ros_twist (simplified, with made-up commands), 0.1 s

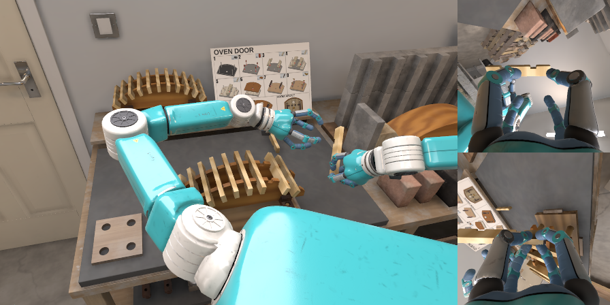R 425 32 1006, 48 40 -78, -78 61 -17, 14, tips 0 -12 122, 13 0 122, 0 15 122, -14 0 122. L 496 113 1067, 24 -93 -29, 94 30 -17, 57, tips 0 35 123, 35 0 123, 0 -35 123, -35 0 123. Base. Camera -212 160 1551, 74 20 -64, 28 -96 3

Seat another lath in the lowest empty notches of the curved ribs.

right_twist: {linear: {x: 0.000, y: 0.000, z: 0.000}, angular: {x: 0.00, y: 0.00, z: 0.00}}
right_gripper: {position: 0.000}
right_thumb: {thumb_x: 0.000, thumb_y: 0.000, thumb_z: 0.000}
right_index: {index_x: 0.000, index_y: 0.010, index_z: 0.000}
right_middle: {middle_x: 0.000, middle_y: 0.000, middle_z: 0.000}
right_ring: {ring_x: 0.000, ring_y: 0.000, ring_z: 0.000}
left_twist: {linear: {x: 0.000, y: 0.005, z: 0.031}, angular: {x: 0.00, y: 0.00, z: 0.00}}
left_gripper: {position: 0.086}
left_thumb: {thumb_x: 0.000, thumb_y: 0.085, thumb_z: 0.000}
left_index: {index_x: 0.084, index_y: 0.000, index_z: 0.000}
left_middle: {middle_x: 0.000, middle_y: -0.084, middle_z: 0.000}
left_ring: {ring_x: -0.084, ring_y: 0.000, ring_z: 0.000}
cmd_vel: {linear: {x: 0.000, y: 0.000}, angular: {z: 0.00}}
